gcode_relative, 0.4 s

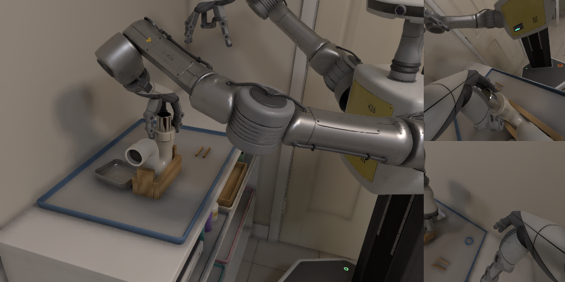R 538 -202 333, 0 0 -100, 91 -42 0, 104, tips 9 -10 133, 26 112 135, 7 113 135, -11 43 72. L 659 4 143, 0 0 -100, 73 69 0, 54, tips 13 -15 134, 26 -85 136, 7 -85 136, -11 -43 71. Camera 604 824 539, -8 -88 -46, -100 7 4

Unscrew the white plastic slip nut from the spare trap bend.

T1 G91 G1 X0.3 Y-0.2 Z-0.1
T2 G91 G1 X1.4 Y-0.6 Z0.6 A-0.2 B-0.1 C12.5 S35.2
T2 M100 (thumb) 2.3 -29.9 -7.9
T2 M100 (index) -0.9 13.1 -2.9
T2 M100 (middle) -0.1 10.4 -4.9
T2 M100 (ring) 0.0 0.0 -3.1
